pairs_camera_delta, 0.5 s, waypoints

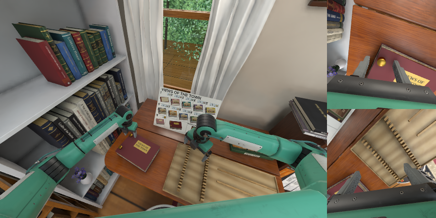R 158 210 625, -3 70 71, 62 57 -53, 110. L -220 170 821, -2 70 71, 97 20 -17, 59. Base. Head -6 45. Camera 775, 2 -70 -71

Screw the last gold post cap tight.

R: position x=+0 y=+0 z=+0 | L: position x=+10 y=-31 z=-65 rotation rx=+0.0 ry=+0.0 rz=-0.1 grip=+16 | base forward=+0 left=+0 turn_left=+0.0 | head pan=-0.1 tilt=+0.2
